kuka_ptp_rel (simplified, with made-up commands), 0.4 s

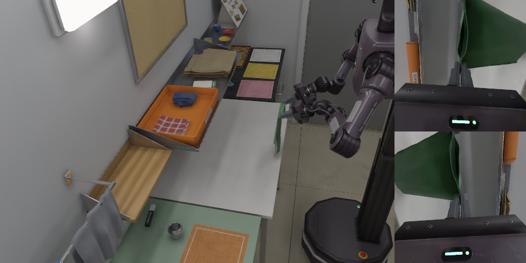R joints 8 42 -71 126 52 -43 -68, 441 -66 304, 86 21 -46, 47 0 88, 3. L joints 29 44 -94 124 62 -48 -60, 440 61 302, 86 -21 -46, -47 0 -88, 3. Torso joints 943. Base. Camera 362 1566 1324, 27 -76 -59, -96 -28 -8

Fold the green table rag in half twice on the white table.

R: PTP_REL {A1 -0.33, A2 0.26, A3 -0.19, A4 0.21, A5 0.36, A6 0.36, A7 -0.17}
R: GRIP(0.0)
L: PTP_REL {A1 -0.13, A2 -0.05, A3 -0.12, A4 0.32, A5 0.61, A6 -0.01, A7 -0.65}
L: GRIP(0.1)
